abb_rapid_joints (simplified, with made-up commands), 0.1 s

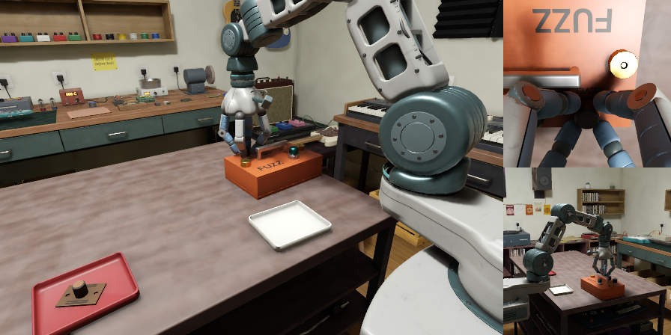R joints 12 -21 25 91 0 64 -37, 635 30 963, 0 0 -100, 69 72 0, 26, tips 0 -22 156, 22 0 158, 0 22 157, -22 0 157. Torso joints 584. Base. Camera 29 404 1222, 77 -50 -41, -55 -83 -3
MoveAbsJ [12.3,-21.2,25.3,91.0,-0.2,63.7,-37.0], v10, fine, tool0;
g_MoveTo 25.8;
Set_thumb [0.0,-22.4,156.2];
Set_index [22.2,0.0,157.8];
Set_middle [0.0,22.4,157.4];
Set_ring [-22.2,0.0,157.2];
Set_torso [584.1];
Set_base [0.0,0.0,0.0];

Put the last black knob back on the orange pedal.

MoveAbsJ [12.3,-21.2,25.3,90.9,-0.2,63.8,-37.0], v10, fine, tool0;
g_MoveTo 26.7;
Set_thumb [0.0,-22.8,156.2];
Set_index [22.7,0.0,157.7];
Set_middle [0.0,22.9,157.2];
Set_ring [-22.8,0.0,157.1];
